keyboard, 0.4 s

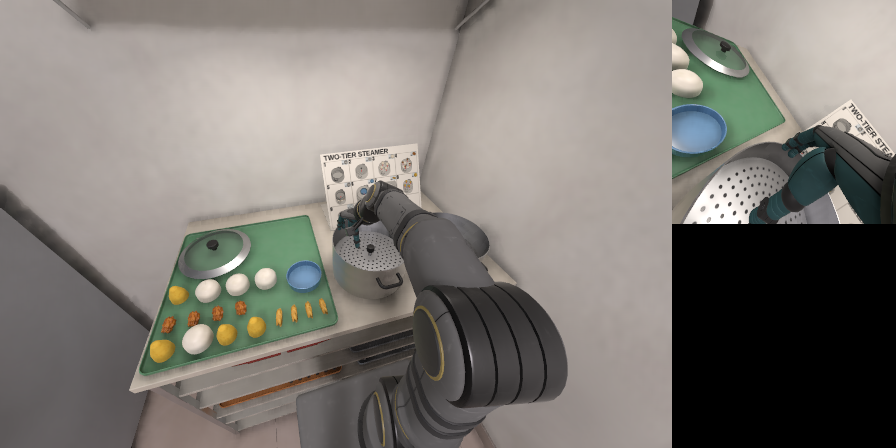R 37 449 477, 0 100 2, -50 -2 86, 76, tips 12 -5 105, 18 84 106, 3 83 106. Base. Camera 618, 0 65 76, 100 0 0

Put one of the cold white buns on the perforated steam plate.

> a87 f11 s16 q5 z2
